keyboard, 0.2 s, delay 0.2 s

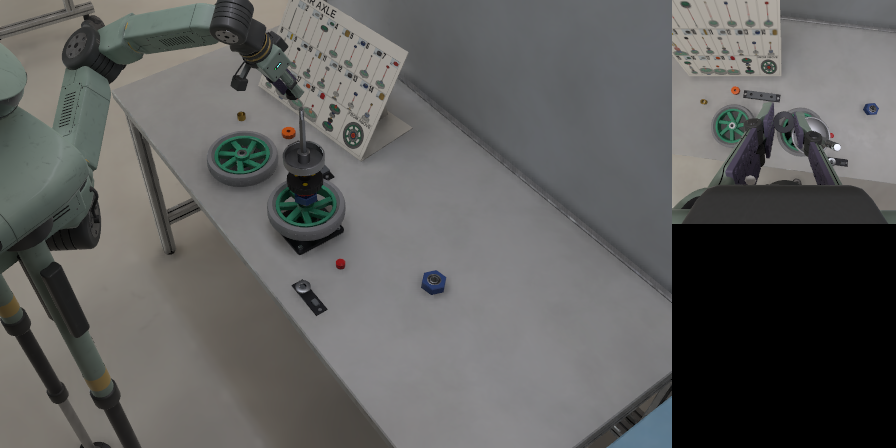R -97 969 1241, 37 87 33, 67 0 -74, 25. Base. Camera 1334, 0 75 66, 100 0 0

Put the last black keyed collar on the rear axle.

> d6 r11 s22 e2 x9
